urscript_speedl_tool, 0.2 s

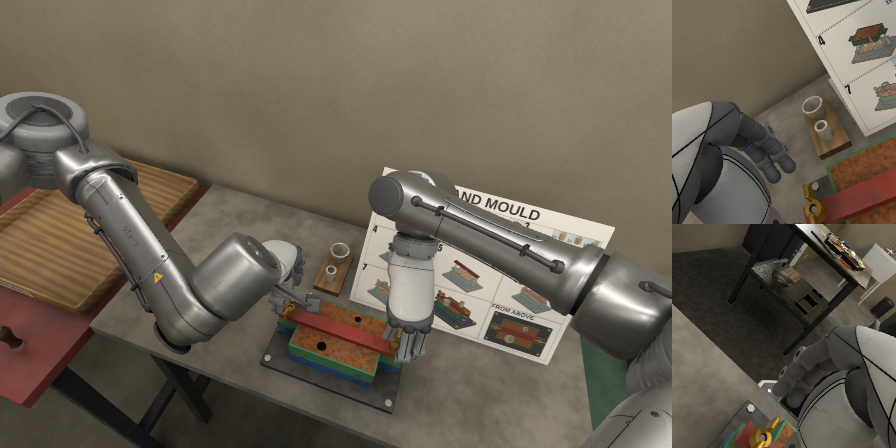R 153 555 275, 0 100 0, -13 0 -99, 46, tips 13 20 134, 26 82 135, 7 82 135, -11 44 71. L -47 553 342, 2 100 0, -18 0 -98, 45, tips 14 -20 134, 26 -82 135, 7 -82 135, -11 -43 71. Base. Camera 707, 5 73 68, 100 -7 0

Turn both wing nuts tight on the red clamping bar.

speedl(in_tool([0.000, 0.000, 0.000, 0.00, 0.00, 0.00]), a=5) # right
rq_move(141) # right
set_thumb([0.000, 0.000, 0.000]) # right
set_index([0.000, 0.000, 0.000]) # right
set_middle([0.000, 0.000, 0.000]) # right
set_ring([0.000, 0.000, 0.000]) # right
speedl(in_tool([0.001, -0.001, 0.001, 0.03, -0.01, -0.31]), a=5) # left
rq_move(143) # left
set_thumb([0.000, 0.000, 0.000]) # left
set_index([0.000, 0.000, 0.000]) # left
set_middle([0.000, 0.000, 0.000]) # left
set_ring([0.000, 0.000, 0.000]) # left
set_base([0.000, 0.000, 0.00])
